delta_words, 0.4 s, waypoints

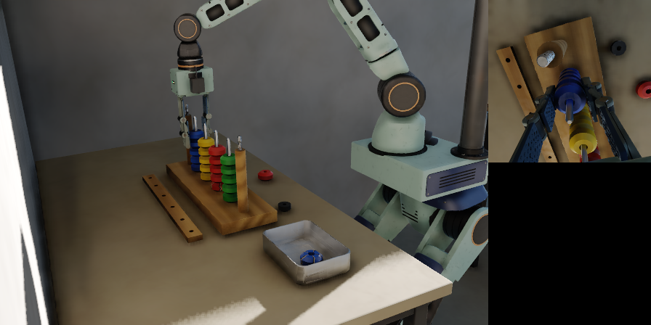R -143 362 1212, -1 100 0, 91 1 42, 39. Base. Camera 484, -2 34 94, 100 5 0

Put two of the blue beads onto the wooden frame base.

R down 2 open 15
